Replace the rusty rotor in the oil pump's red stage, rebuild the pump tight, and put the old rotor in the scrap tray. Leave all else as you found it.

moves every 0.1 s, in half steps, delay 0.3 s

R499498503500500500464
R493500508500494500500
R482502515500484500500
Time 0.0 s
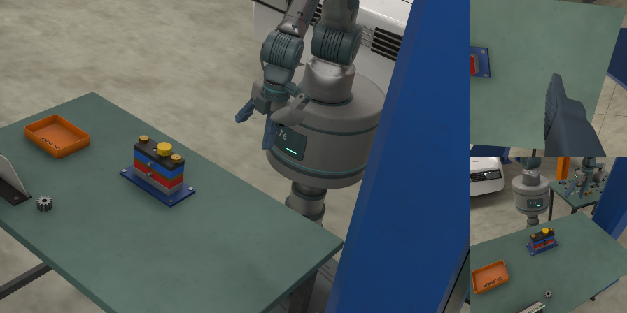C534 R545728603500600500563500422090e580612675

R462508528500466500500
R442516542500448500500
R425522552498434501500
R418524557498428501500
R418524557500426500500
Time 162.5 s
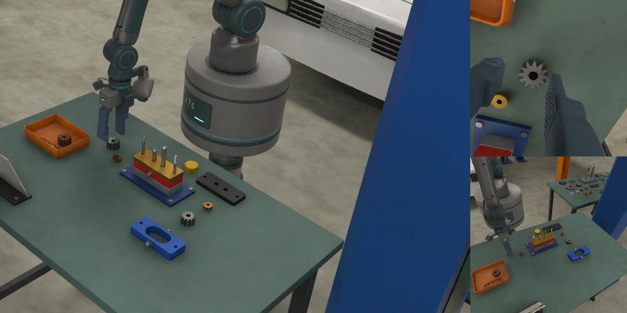C534 R446782681501600499564500577051e474629704

hold
hold
R502498499
hold
R502498499
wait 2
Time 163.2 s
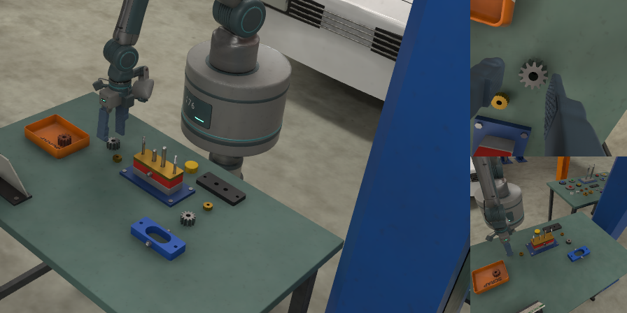C534 R446782681500600500564500577051e474629703

R503512503
R505528502501502502500
R503538501
R500536500
R499524498
R498510496
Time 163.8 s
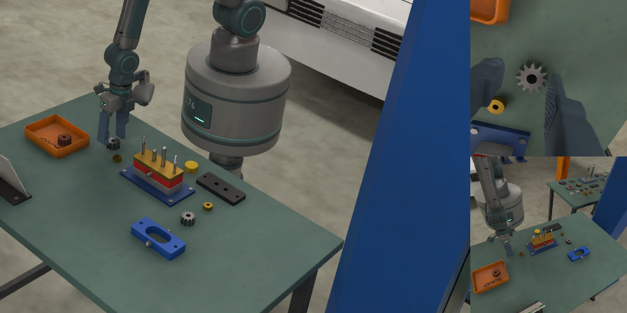C534 R447786681500600500564500577051e472631702

R498502496
hold
hold
hold
R501496502498500501460
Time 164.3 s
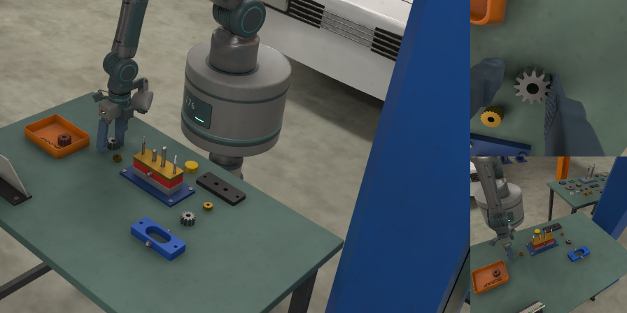C534 R446791680500600500564500577051e469636698

R501498502498500501460
R501498502500500500460
R503498501500500500460
R503498501500500500468
hold
R500488500
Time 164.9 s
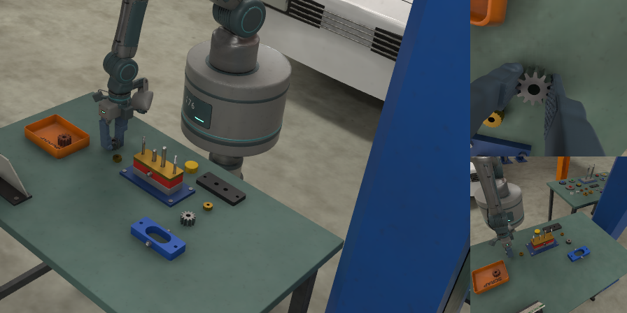C534 R446791680500600500564501577031e469636699

R500474500
R503448497
R509420491
R518404483
R531402471
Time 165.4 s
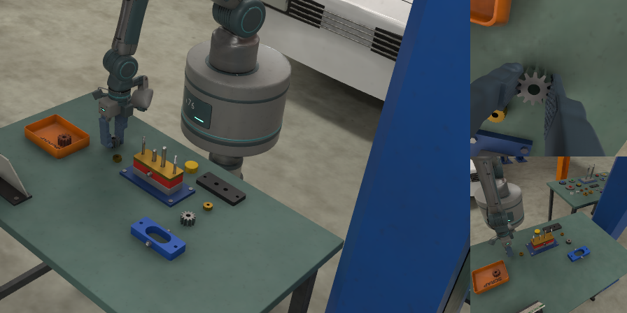C534 R446788679500600500564501577031e470634700

R542412457
R551424444499498498500
R560438435
R566452428
R571466424
